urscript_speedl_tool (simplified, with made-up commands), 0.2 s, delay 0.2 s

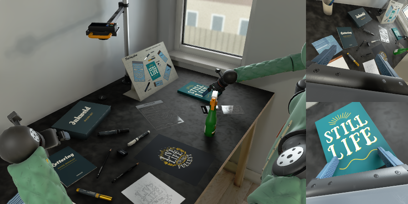R 387 847 1615, -39 76 52, 80 0 60, 110. L -315 537 670, -4 62 78, 92 -28 27, 110. Base. Camera 882, 1 50 87, 100 -1 0

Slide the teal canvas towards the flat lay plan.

right: speedl(in_tool([0.032, -0.136, 0.027, -0.07, 0.00, 0.05]), a=5)
right: rq_move(0)
left: speedl(in_tool([0.000, 0.000, 0.000, 0.00, 0.00, 0.00]), a=5)
left: rq_move(0)
set_base([0.000, 0.000, 0.00])
